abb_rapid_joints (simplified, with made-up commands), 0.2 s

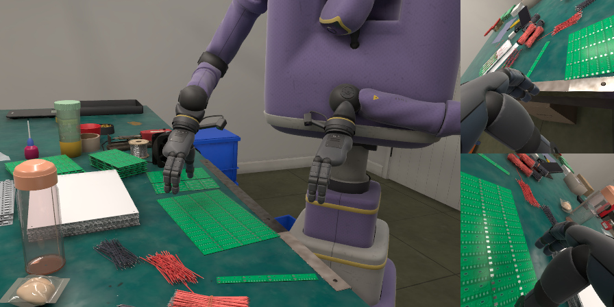R joints -22 36 -7 114 17 -46 20, 329 -338 810, 1 -2 -100, 100 9 1, 83, tips 17 -11 104, 26 92 107, 7 92 107. L joints 21 10 -80 105 -16 -92 79, 289 -20 835, 0 0 -100, -100 0 0, 83, tips 17 11 104, 26 -92 107, 7 -92 107. Torso joints 442. Camera 1093 103 1135, -89 -37 -28, -39 92 3
T_ROB_R: MoveAbsJ [-21.9,36.4,-6.6,113.6,16.5,-46.2,19.7], v10, fine, tool0;
T_ROB_R: g_MoveTo 82.6;
T_ROB_R: Set_thumb [16.7,-10.8,104.2];
T_ROB_R: Set_index [26.3,91.7,106.6];
T_ROB_R: Set_middle [7.2,91.8,106.6];
T_ROB_L: MoveAbsJ [21.3,10.4,-80.1,105.1,-16.3,-91.7,79.4], v10, fine, tool0;
T_ROB_L: g_MoveTo 82.6;
T_ROB_L: Set_thumb [16.8,10.8,104.2];
T_ROB_L: Set_index [26.3,-91.7,106.6];
T_ROB_L: Set_middle [7.2,-91.7,106.6];
Set_torso [441.9];

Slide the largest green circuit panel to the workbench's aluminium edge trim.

T_ROB_R: MoveAbsJ [-15.3,43.4,-13.7,108.0,24.1,-39.4,10.6], v150, fine, tool0;
T_ROB_L: MoveAbsJ [21.7,16.4,-78.3,109.9,-14.2,-90.3,78.3], v200, fine, tool0;
